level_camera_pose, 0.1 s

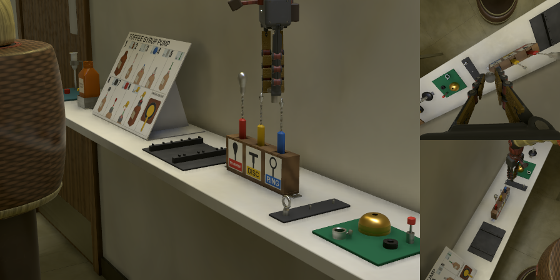R 130 241 1371, 1 100 0, -7 0 100, 25. Camera 482, 0 25 97, 100 1 0
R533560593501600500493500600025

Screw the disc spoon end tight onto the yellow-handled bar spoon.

R526553603500600500490500599000
